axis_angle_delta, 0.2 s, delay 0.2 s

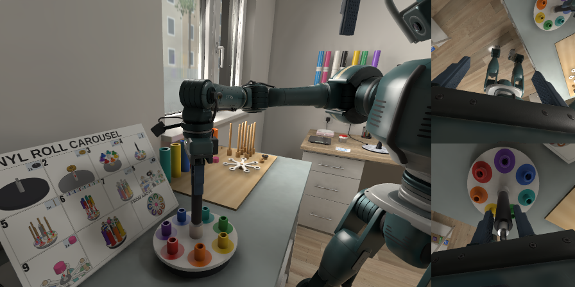R 579 -125 179, -1 0 -100, -8 -100 0, 36. L 401 115 503, 0 0 -100, 0 -100 0, 110. Base. Camera 699 343 426, -31 -91 -29, -95 32 4

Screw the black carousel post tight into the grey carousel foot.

right position: 0.0 0.0 0.0; rotation: 0.40 -0.08 0.91 0.1; gripper: 1.4
left position: 0.0 0.0 0.0
base: 0.0 0.0 0.0
